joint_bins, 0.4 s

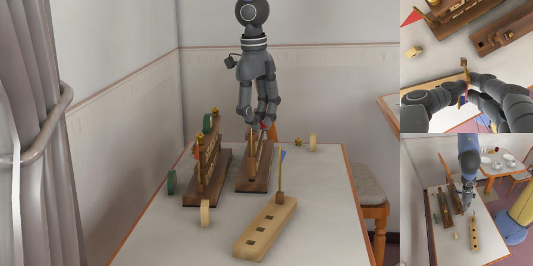R joints 95 39 -115 104 -71 0 -65, 718 -245 217, -5 -4 -100, -78 -62 7, 0, tips 0 -10 176, 15 9 177, -15 9 178. Torso joints 865. Base. Camera 978 855 541, -10 -95 -29, -99 12 -5

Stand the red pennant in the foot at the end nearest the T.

118 143 141 123 125 129 218 0 128 128 128 128 128 128 128 128 128 128 128 128 128
